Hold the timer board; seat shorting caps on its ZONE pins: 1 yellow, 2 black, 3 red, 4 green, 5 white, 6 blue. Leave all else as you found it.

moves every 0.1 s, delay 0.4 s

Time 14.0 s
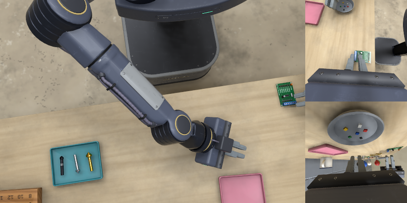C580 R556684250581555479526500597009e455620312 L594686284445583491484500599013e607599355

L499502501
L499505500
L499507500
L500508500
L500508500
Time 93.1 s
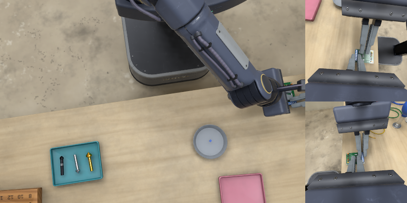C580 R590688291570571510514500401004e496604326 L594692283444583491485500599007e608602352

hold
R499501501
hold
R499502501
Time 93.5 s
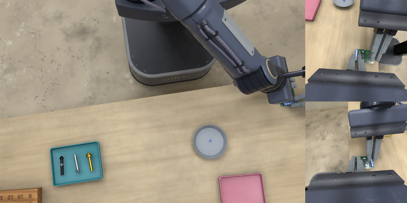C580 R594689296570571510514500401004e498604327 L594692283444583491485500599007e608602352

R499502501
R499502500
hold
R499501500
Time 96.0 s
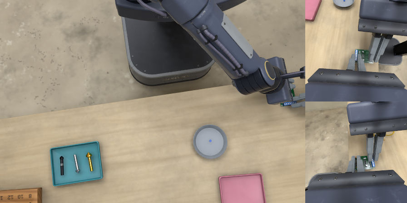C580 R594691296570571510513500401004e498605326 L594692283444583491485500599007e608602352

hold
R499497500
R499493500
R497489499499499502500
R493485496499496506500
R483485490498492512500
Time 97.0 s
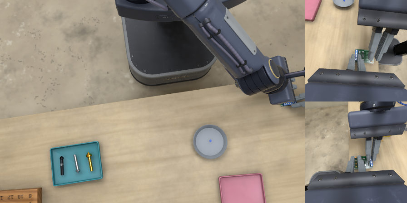C580 R592686295565575512518500402009e500602330 L594692283444583491485500599007e608602352

R445500464482483537500
R444500463479483536500
R444500464477483534500
R449501466476483531500
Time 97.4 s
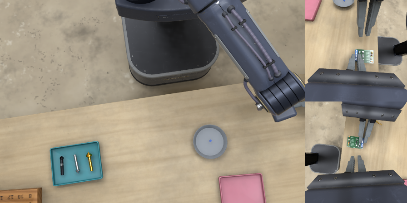C580 R572685281521597508541499409009e512606333 L594692283444583491485500599007e608602352

R457504471478484525500
R468507479483486518500
R481509489491491510500
R492508497496496504500
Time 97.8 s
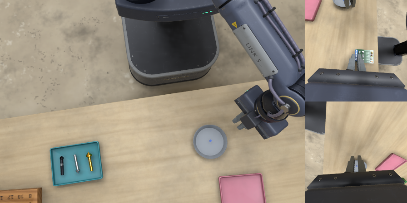C580 R546685263467590470566499425009e521607340 L594692283444583491485500599007e608602352

hold
hold
hold
hold
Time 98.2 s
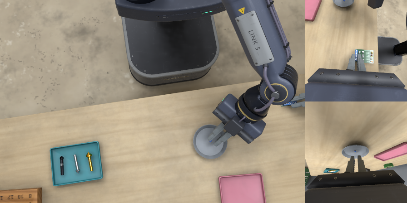C580 R537688257458577452575500434009e525608345 L594692283444583491485500599007e608602352

hold
R499501500
hold
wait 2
R499500501
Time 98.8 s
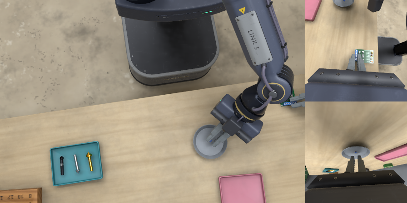C580 R537688257458576451576500435009e525608345 L594692283444583491485500599007e608602352

R499501501
R498503501
R498505501
R498506500
R499505500
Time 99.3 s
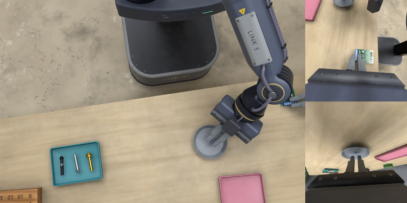C580 R537689256458576451576500435009e525608345 L594692283444583491485500599007e608602352

R499503501
R499502501
hold
hold
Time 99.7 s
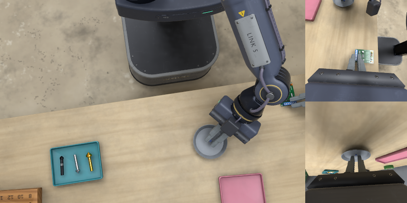C580 R537692256458576451576500435009e526609344 L594692283444583491485500599007e608602352

R499500500500500500491
hold
hold
R499500501
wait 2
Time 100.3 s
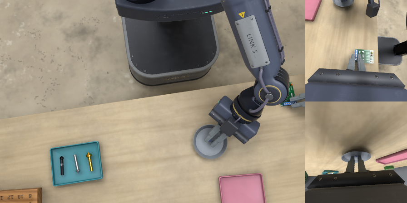C580 R536692256458576451576500435009e526609344 L594692283444583491485500599007e608602352

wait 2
R499494501
R500488501501501499500
R504482503503503496500
R511482507507506493500
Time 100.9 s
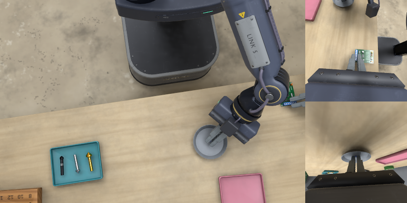C580 R536692256458576451576500435004e526609344 L594692283444583491485500599007e608602352

R525488514515512485500
R538496520522517476500
R545500524524518469500
R549500526524518464500
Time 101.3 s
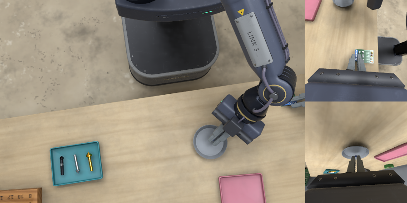C580 R539686258460581457572499431004e523607343 L594692283444583491485500599007e608602352

R552499528522518460500
R552499527520518459500
R552499527517519459500
R547500525513519461500
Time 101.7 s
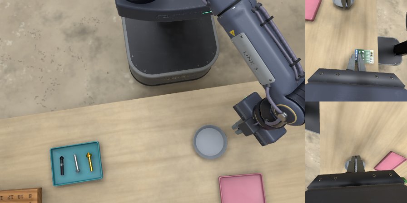C580 R559685268495600496551499414004e515610331 L594692283444583492485500599007e608602352

R535506519508516470500
R523512513504512479500
R511514507502507489500
R502514503
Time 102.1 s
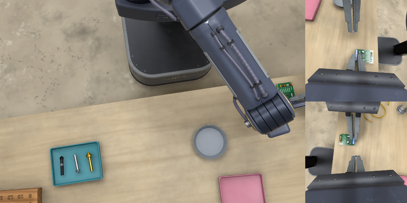C580 R581685279553583514525500403004e501607326 L594692283444583492485500599007e608602352

R499510501
R499506501
R499503501
R499502501
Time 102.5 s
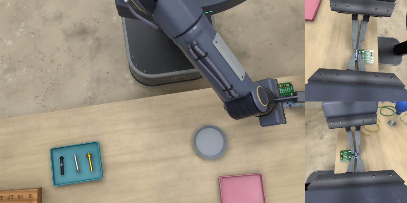C580 R588691282570571510514500401004e496609322 L594692283444583492485500599007e608602352

hold
hold
R499501501500500500509
R499500501500500500510
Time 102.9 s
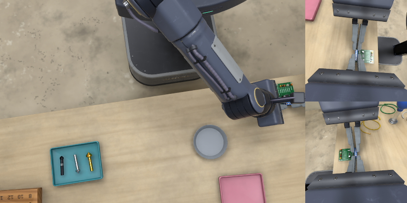C580 R588692282570571510514500401004e496610321 L594692283444583492485500599007e608602352

R499500501500500501506
hold
hold
hold
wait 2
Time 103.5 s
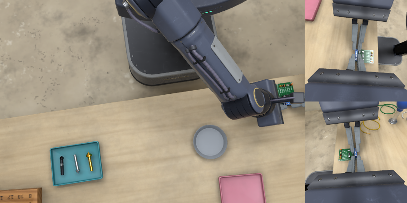C580 R588692282570571510514500401014e496610321 L594692283444583492485500599007e608602352

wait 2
R500498501
R502496501
R504493501
R506491502
R505493502
R503497501
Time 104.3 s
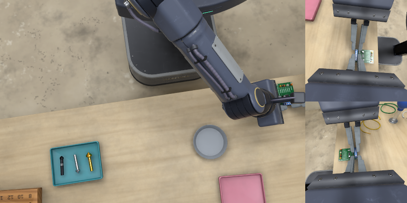C580 R588692282570571510514500401010e497609321 L594692283444583491485500599007e608602352

hold
hold
R499499501500500500489
hold
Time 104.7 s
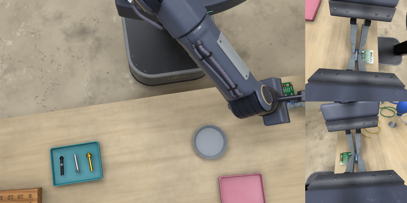C580 R591689283570571510514500401010e498609322 L594692283444583491485500599007e608602352

hold
hold
hold
hold
hold
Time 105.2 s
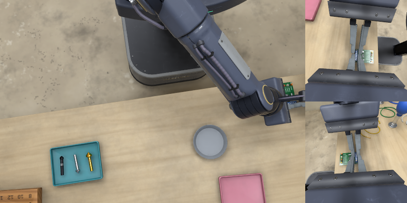C580 R591689283570571510514500401004e499609322 L594692283444583491485500599007e608602352

hold
R499498501
R499496503
R497496511
R497498520
R499498526
R502499528
R508500520
